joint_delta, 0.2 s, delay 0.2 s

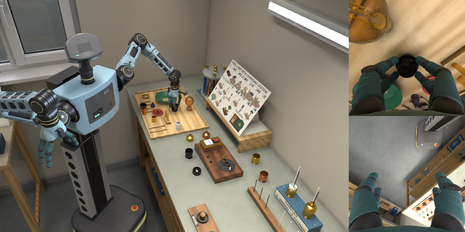R joints 37 135 -9 116 -42 102 102, 270 -389 425, 0 0 -100, 0 100 0, 112, tips 19 -66 131, 19 66 131, -19 66 131, -19 -66 131. L joints 45 120 -88 112 -81 48 -98, 210 561 53, 0 0 -100, 6 -100 0, 33, tips 19 25 131, 19 -24 131, -19 -24 131, -19 25 131. Torso joints 765. Base. Camera 1037 -860 1175, -41 69 -59, 86 51 0

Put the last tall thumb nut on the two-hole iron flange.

R500500500500500500500500 L503513510508507512496503t500501500i500497500m500498500r500501500 B500500500
